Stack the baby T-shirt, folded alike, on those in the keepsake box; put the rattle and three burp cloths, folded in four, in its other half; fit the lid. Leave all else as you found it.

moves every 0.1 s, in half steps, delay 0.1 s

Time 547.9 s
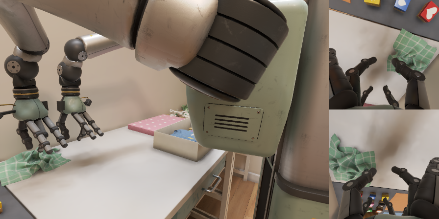C512 R415561410503600492596495473035t500473645i523601630m500525647r477603629e478459446 L399561382505600501409504542035t500527645i523398629m500475647r477397629e434463321

R454526514504498504500e475546471 L459524510500508504500
R459524512504496504500e476550476 L465524511500506504500
R467522511e482544478 L471522509500504504500
R475516508e488532481 L479514506500504504500
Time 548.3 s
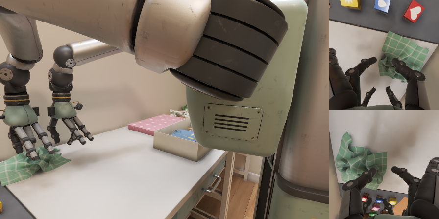C512 R405567413501600494597498475035t500473645i523601630m500525647r477603629e473467440 L390567384502600500411502546035t500527645i523398629m500475647r477397629e434468329

R483510506502500504500e492522483 L488508503e498522518
L496504504502502502500e497520510
hold
R502498500500500500500 L502498498
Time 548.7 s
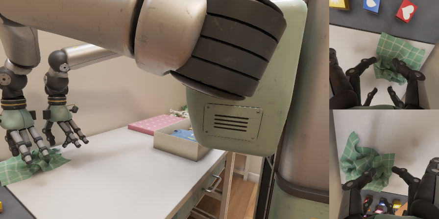C512 R401570414499600495597499476035t500473645i523601630m500525647r477603629e471471438 L386569385500600500413500549035t500527645i523398629m500475647r477397629e434471332

hold
hold
R504500500t500501500i500501499m500498500 L500498498500502500500
L498500496500504500500
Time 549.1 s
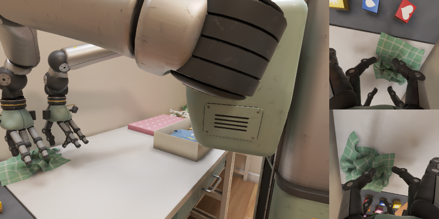C512 R401570414500600495597499476035t500473645i523601630m500525647r477603629e471471437 L386569385500600500413500549035t500527645i523398629m500475647r477397629e434471331

R504502500t500505499i500500499m500493498r500498501 L497502494500506500500
R504504498t500501500i500502498m500499500r500499500 L495506491500510500500
R504508498502498500500t500501500m500498500r500501499 L491510491500512500500
R504512498t500506499i500502498m500491498r500499501 L491512493500514500500
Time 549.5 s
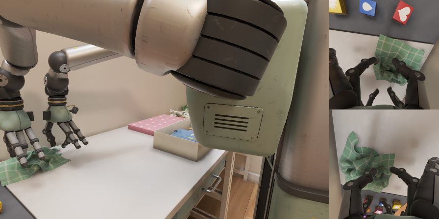C512 R401571414500600495597499476028t500475644i523599632m500521646r477601630e471471437 L384570384500600500415500553035t500527645i523398629m500475647r477397629e434472331

R504514498t500500501i500503497m500500501r500501499 L491514493500516500500e499524514
R504514498500498500500t500500501i500504496 L491516491500514500500e497528510
R504516498502498500500i500503498m500505501e493528491 L493518491500514500500e497528510
R502518496r500501500e493532491 L495518493500514500500e497528512
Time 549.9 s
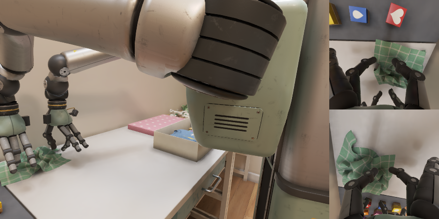C512 R401574414500600496597499477025t500477645i523599633m500520646r477602629e471473437 L382574382501600500422501562035t500527645i523398629m500475647r477397629e433475332

R502520498i500504496 L494520495500512502500e499528512
R504522498i500502498 L494524495500510502500e501526514
R502522500 L496524498500508500500e500530516
R502520500 L498520498500506500500
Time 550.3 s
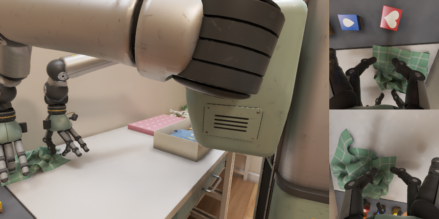C512 R401579413500600496597499477028t500476645i523602630m500522646r477603629e470478437 L380579381500600499428501569035t500527645i523398629m500475647r477397629e433480333

R502516498 L500516498
R504512498 L502512498500502500500
hold
hold
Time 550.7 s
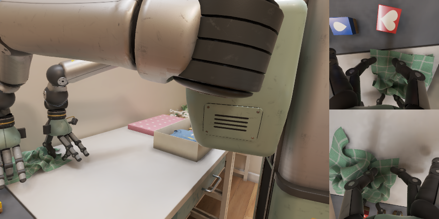C512 R401583413500600497597499477028t500476645i523602629m500522646r477603629e469480436 L379583381501600499430501572035t500527645i523398629m500475647r477397629e433483335

R502498500
L502498500
hold
hold
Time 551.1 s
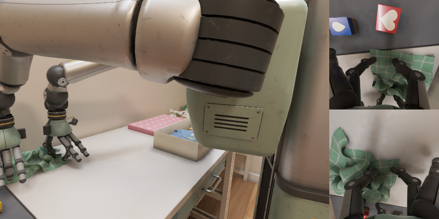C512 R401583413500600497597499477028t500476645i523602629m500522646r477603629e469481436 L379583381501600499430501572035t500527645i523398629m500475647r477397629e433484335

hold
R504500500 L504500498
R504504500 L504504498
R502506500 L504506498
R502504500 L502506498
R504504500 L502504498
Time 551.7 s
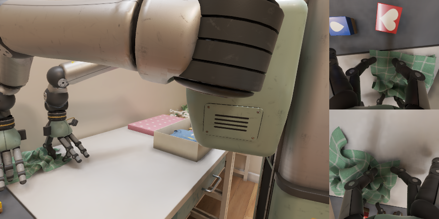C512 R401584413500600497597500477028t500476645i523602629m500522646r477603629e469481436 L379584381501600499430501572035t500527645i523398629m500475647r477397629e433484335

R504506500 L504506500
L504508498
Rt500499500 L504508498t500501500
hold
